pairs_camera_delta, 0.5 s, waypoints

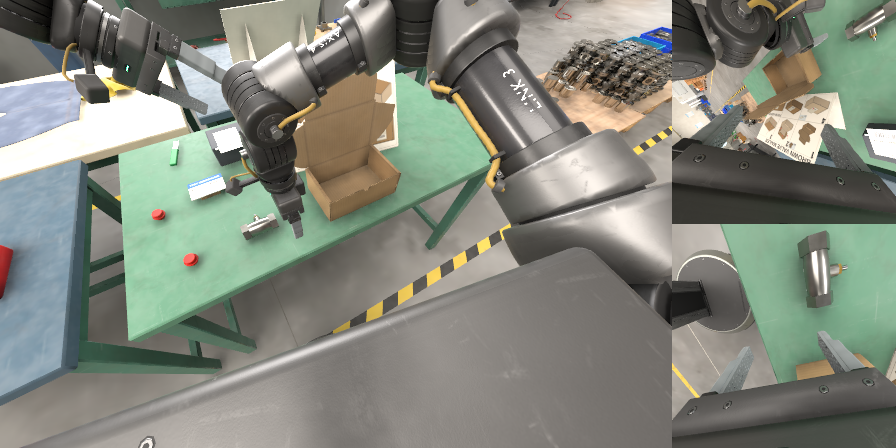R -111 -15 554, 0 55 83, -48 -73 48, 90. L -219 -228 402, 68 14 72, -73 2 69, 110. Base. Camera 556, 0 -55 -83

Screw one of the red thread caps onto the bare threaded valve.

R: position x=-79 y=-26 z=+12 rotation rx=-0.9 ry=-2.8 rz=+1.9 | L: position x=-77 y=+34 z=+42 rotation rx=+4.1 ry=-5.7 rz=+16.4 grip=-60
